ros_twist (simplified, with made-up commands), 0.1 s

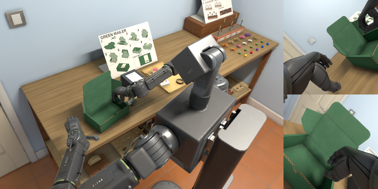R 520 -52 905, 25 4 -97, 95 16 25, 20, tips 12 23 104, 18 56 105, 3 56 105, -11 56 102, -23 58 92. L 507 226 923, 45 -21 -87, -79 35 -50, 53, tips 12 -6 104, 18 -73 105, 3 -72 105, -10 -72 103, -23 -74 92. Base. Camera -147 551 1770, 47 -57 -67, -74 -67 5

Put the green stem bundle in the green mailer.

right_twist: {linear: {x: 0.002, y: -0.233, z: -0.012}, angular: {x: 0.02, y: 0.28, z: 0.41}}
right_gripper: {position: 0.038}
right_thumb: {thumb_x: 0.000, thumb_y: 0.000, thumb_z: 0.000}
right_index: {index_x: 0.000, index_y: 0.000, index_z: 0.000}
right_middle: {middle_x: 0.000, middle_y: 0.000, middle_z: 0.000}
right_ring: {ring_x: 0.000, ring_y: 0.000, ring_z: 0.000}
right_little: {little_x: 0.000, little_y: 0.000, little_z: 0.000}
left_twist: {linear: {x: 0.000, y: 0.000, z: 0.000}, angular: {x: 0.00, y: 0.00, z: 0.00}}
left_gripper: {position: 0.054}
left_thumb: {thumb_x: 0.000, thumb_y: 0.000, thumb_z: 0.000}
left_index: {index_x: 0.000, index_y: 0.000, index_z: 0.000}
left_middle: {middle_x: 0.000, middle_y: 0.000, middle_z: 0.000}
left_ring: {ring_x: 0.000, ring_y: 0.000, ring_z: 0.000}
left_little: {little_x: 0.000, little_y: 0.000, little_z: 0.000}
cmd_vel: {linear: {x: 0.000, y: 0.000}, angular: {z: 0.00}}
